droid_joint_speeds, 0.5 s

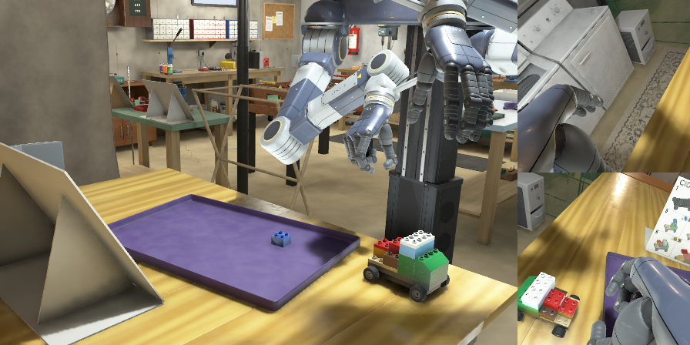R joints -29 46 -60 109 3 -110 90, 275 193 1155, -1 33 -94, 99 12 3, 21, tips 17 22 107, 17 72 108, 6 43 74, -10 40 66, -22 39 59. L joints 82 97 -64 115 69 -108 96, 406 402 1299, 15 -7 -99, -39 -92 1, 96, tips 15 12 123, 21 -106 124, 4 -106 125, -13 -107 122, -28 -104 102. Torso joints 751. Base. Camera 1008 854 1426, -54 -80 -27, -83 56 1

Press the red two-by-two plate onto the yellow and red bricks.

done
